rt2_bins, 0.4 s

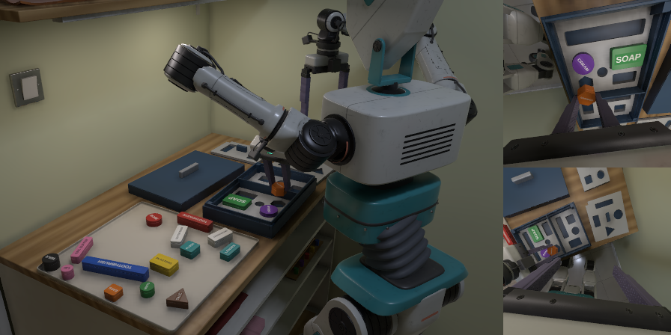R 368 -60 1094, 0 0 -100, 0 -100 0, 128. L 342 104 888, 19 -32 -93, 86 51 0, 40. Base. Camera -663 836 1523, 77 -48 -42, -52 -85 2

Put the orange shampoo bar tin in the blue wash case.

0 128 128 128 128 128 128 0 129 129 121 128 128 128 187 128 128 128
